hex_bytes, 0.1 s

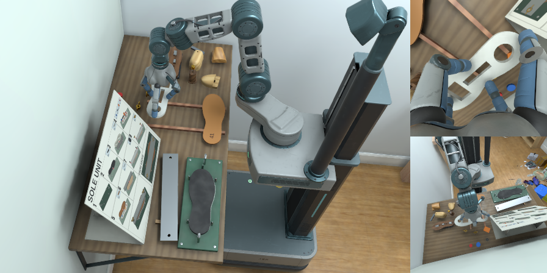R -84 1233 1074, -1 100 1, -99 -1 16, 43, tips 0 -31 157, 98 0 156, 0 31 157, -97 0 156. Base. Camera 1357, 5 81 58, 100 -7 0

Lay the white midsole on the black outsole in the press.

92274F7CA800800800D25800800800800800800800800800800800800800800800
